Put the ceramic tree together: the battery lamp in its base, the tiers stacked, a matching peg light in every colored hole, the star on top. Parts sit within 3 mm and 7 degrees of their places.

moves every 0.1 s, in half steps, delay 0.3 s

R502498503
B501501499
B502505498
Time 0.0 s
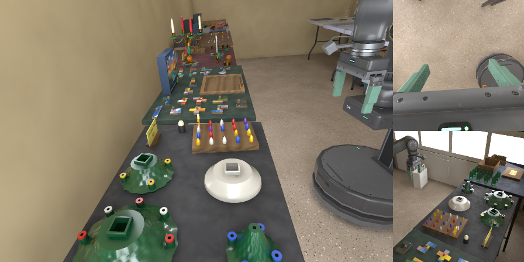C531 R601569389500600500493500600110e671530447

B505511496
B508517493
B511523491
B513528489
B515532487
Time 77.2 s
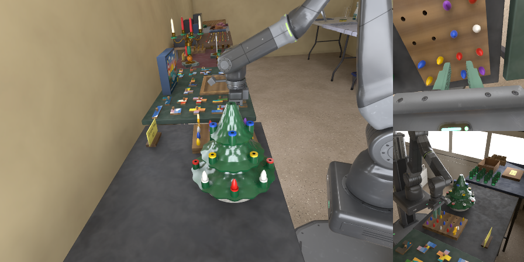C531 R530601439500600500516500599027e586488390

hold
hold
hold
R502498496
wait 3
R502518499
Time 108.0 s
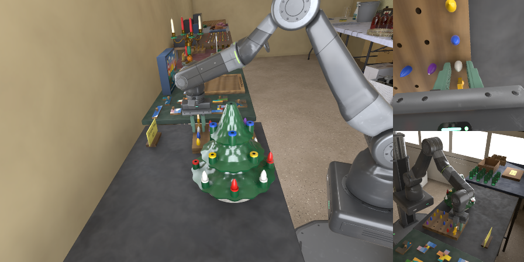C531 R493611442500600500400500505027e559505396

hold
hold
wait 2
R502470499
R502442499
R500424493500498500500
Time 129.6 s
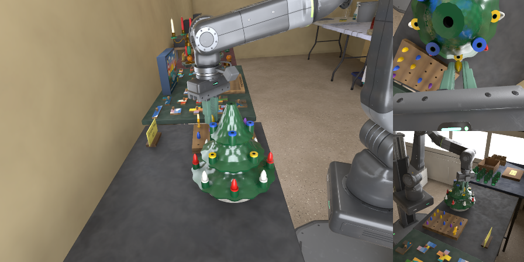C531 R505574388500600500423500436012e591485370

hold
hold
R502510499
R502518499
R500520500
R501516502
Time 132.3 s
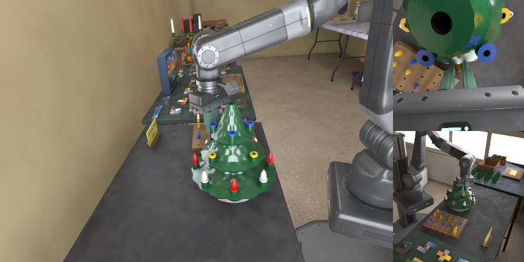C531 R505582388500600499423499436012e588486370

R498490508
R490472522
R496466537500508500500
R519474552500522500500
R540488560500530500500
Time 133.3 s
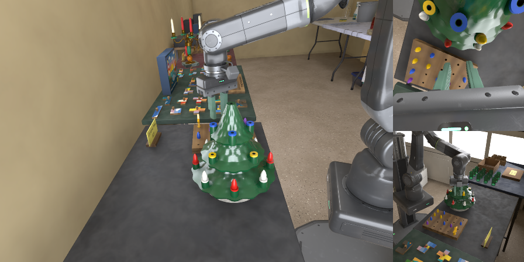C531 R514578404500600499409500459027e594484374

R566544528500538500500
R563548528500536500500
R559550525502536499500
R552554525502536499500
R540552520500530500500
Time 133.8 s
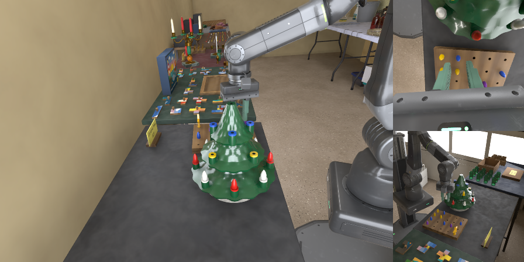C531 R532590413500600499400500494027e601482376

R523546512500520500500
R512530505502510499500
R504512502
R502502499500500500500
hold
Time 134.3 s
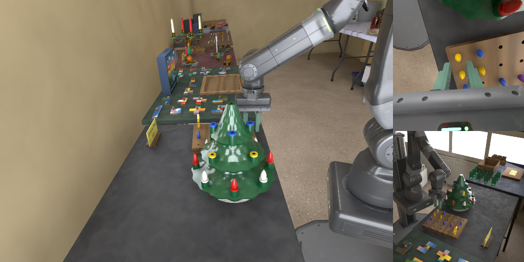C531 R541602418500600500401500517027e599483378

hold
R500498500
hold
R497500499
hold
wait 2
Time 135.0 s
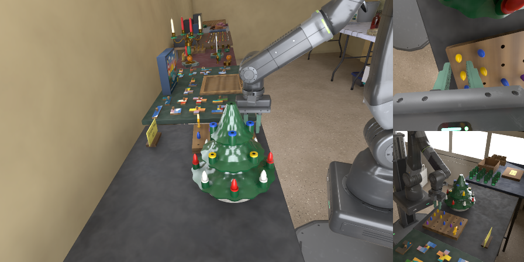C531 R541603418500600500402500518027e598483379

R502518499
R502538499
R500540500
R500530500
R502516499
hold
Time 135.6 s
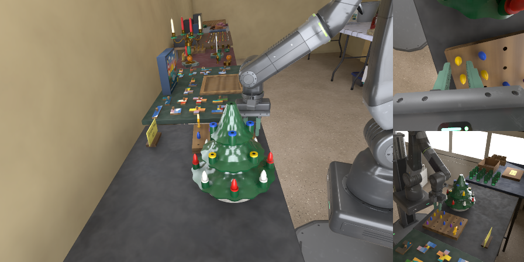C531 R541607418500600500402500517027e595484380

hold
R500498500500500500472
hold
hold
hold
hold
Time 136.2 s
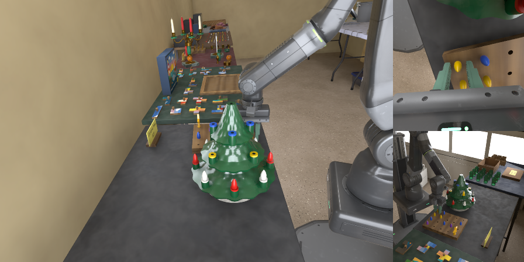C531 R540611418500600500402500517027e592485381

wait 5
R503500501
hold
R502500499
hold
hold
R502472499
R502442496500502500500
R501424486500512500500
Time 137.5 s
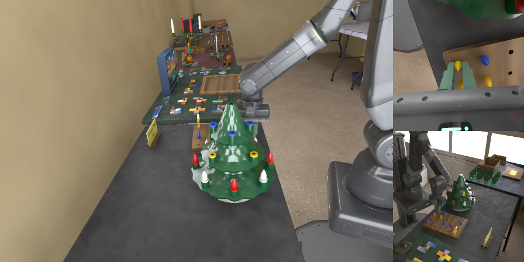C531 R540611418500600500402500517012e592485381

R498420473500524500500
R499420463500530500500
R499424456500534500500
R496428451500538500500
R494432448500538500500
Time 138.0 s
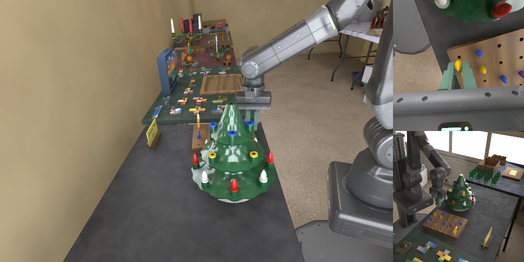C531 R540596415500600500404500527012e603482376

R490438441498536501500
R485446436497536499500
R478462432499536498500
R472480433500534500500
R474498448498526501500
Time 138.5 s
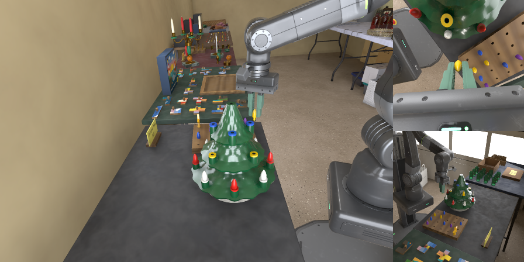C531 R539577401499600501418499557012e618480370

R481510467498514501500
R488510484
hold
hold
hold
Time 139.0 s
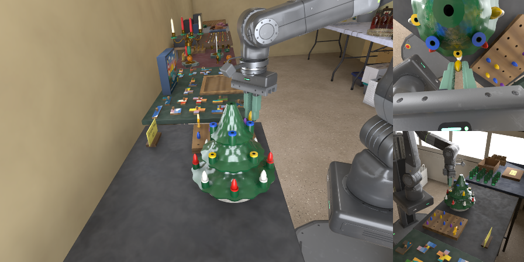C531 R532573385500600500436500577012e616480369

hold
R501508502
R501514502
R501510502
hold
hold
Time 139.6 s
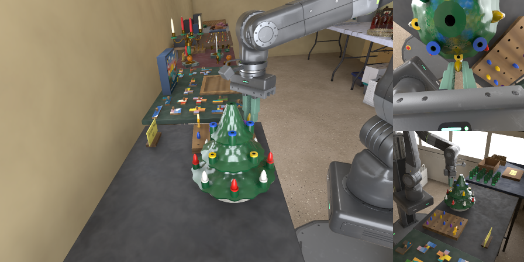C531 R532575385500600500436500577012e616480369

R500510500500502500500
R500520500
R503522501
R503518501
R500516500
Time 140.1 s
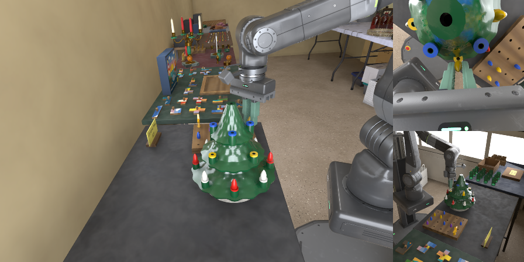C531 R532577385500600500436500577012e615480369

R500518500
R500522500
R501522502
R503518501
hold
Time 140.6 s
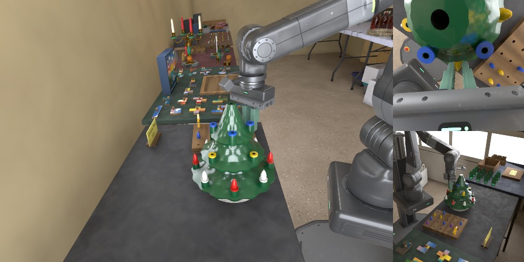C531 R532581385500600500436500577012e613480369

R500504500
R500498500
hold
R503498501
hold
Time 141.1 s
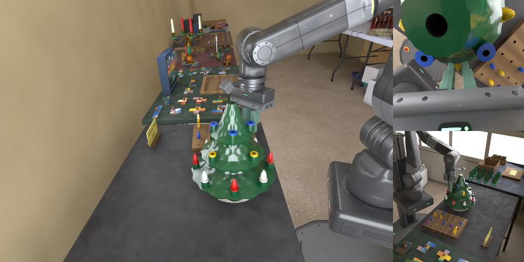C531 R532582385500600500436500577012e612480369

hold
R500498500500500500515
hold
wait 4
R504498502
R514482512
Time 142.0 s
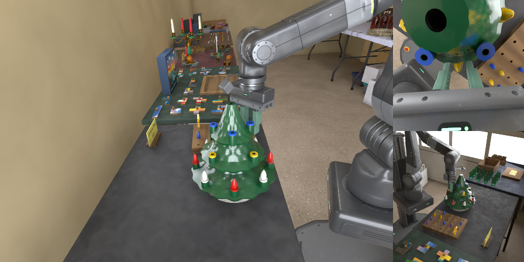C531 R532582385500600500436500577027e612480369

R525468527500502500500
R528474546500514500500
R526488559500528500500
R520506565500536500500
R518518566500538500500
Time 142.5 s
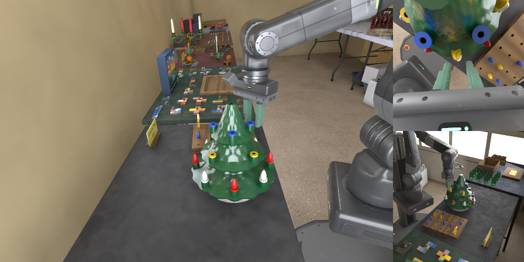C531 R536577391500600500440500580027e617480370

R513526565502538499500
R509532562502536499500
R505536560500536500500
R504540558500538500500
R505544555502538499500
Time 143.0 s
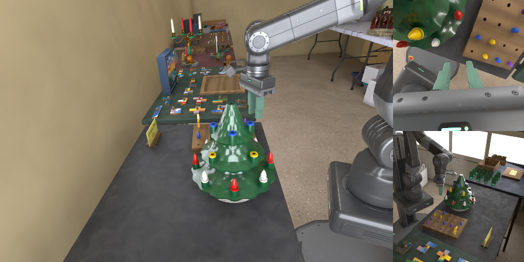C531 R540581407500600500467500595027e615480371

R503546552502536499500
R503550547501536502500
R504552542501536502500
R505548527500526500500
R501538513502514499500
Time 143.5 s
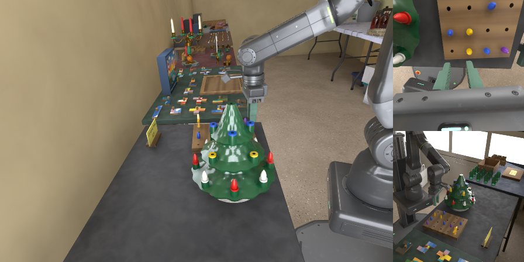C531 R541595424500600500506500600027e602482379

R500520504502506499500
R502504499500502500500
R502498499
hold
R500502500
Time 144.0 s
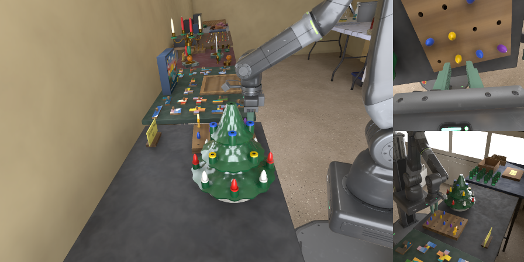C531 R542603428500600500519500598027e596484383

R502518499
R502536499
R502540499
R502532499
R502516499
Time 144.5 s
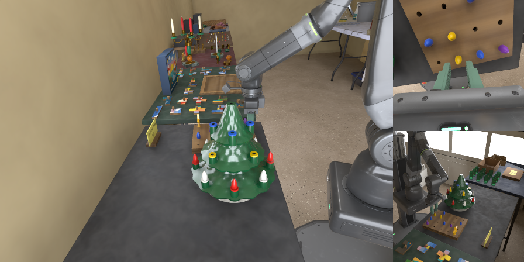C531 R542606428500600500519500598027e595485384

hold
R500498500
R500498500501500502472
hold
R502498499500500500500
hold
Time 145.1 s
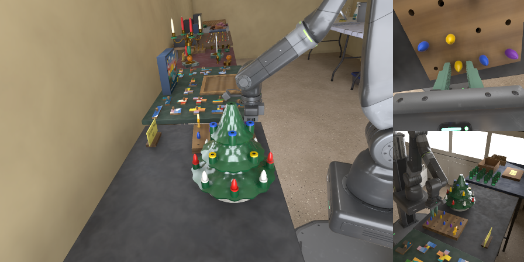C531 R542611428500600500519500598027e590486386

hold
hold
R502474499
R501446497
R500430481500506500500
R498428462500512500500
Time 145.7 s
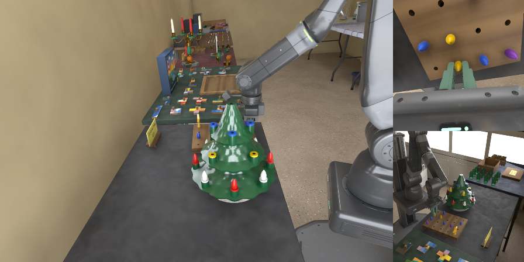C531 R542611428500600500519500598012e592486385

R495432438500518500500
R497440420500522500500
R501448411499524498500
R504452409497524499500
R505450411498524501500
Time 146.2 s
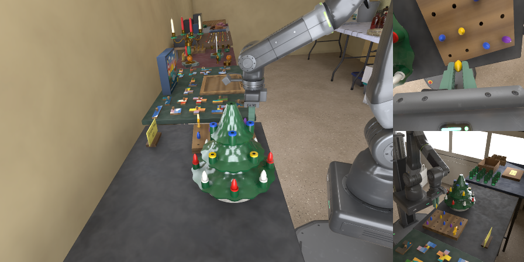C531 R541594420500600500528500596012e603482377

R506448413498524501500
R504448414499524498500
R502450413499524498500
R495454410498522501500
R487460408498522501500
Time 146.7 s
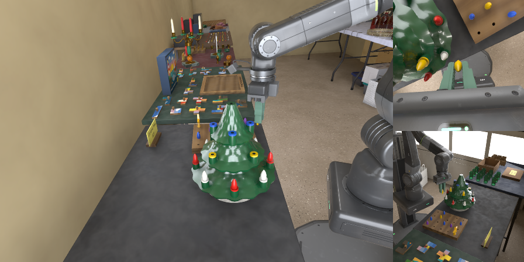C531 R542579393500600501550500586012e623480369

R477472407497524499500
R466484408497524499500
R459504420498522501500
R459520438500518500500
R464528468499512498500
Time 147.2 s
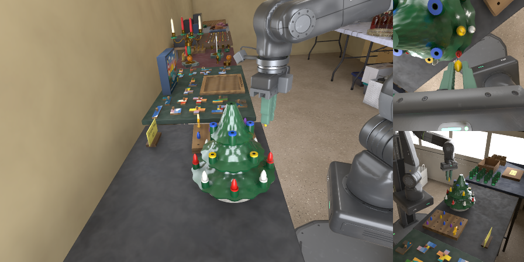C531 R539568371500600501567500575012e627480370

R474528492498506501500
R488516503498504501500
hold
hold
R501508502
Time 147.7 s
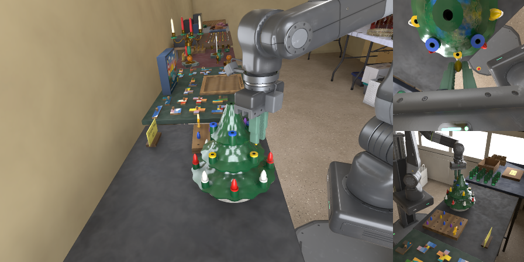C531 R530573358500600500576500564012e615480367

R502514503
R501510502
hold
hold
hold
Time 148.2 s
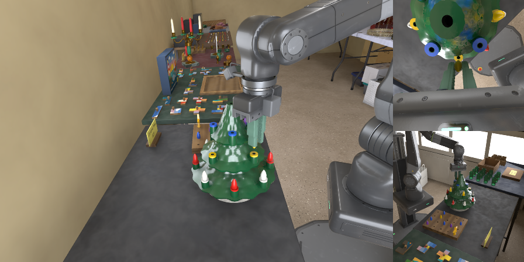C531 R530575358500600500577500564012e614480367

R501510502
R501520502
R501520502
R500516500
R500516500
R503516501
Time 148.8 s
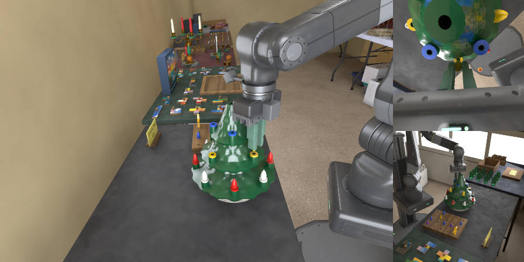C531 R530578358500600500577500564012e613480366

R503518501
R501518502
R500514500
hold
R500504500
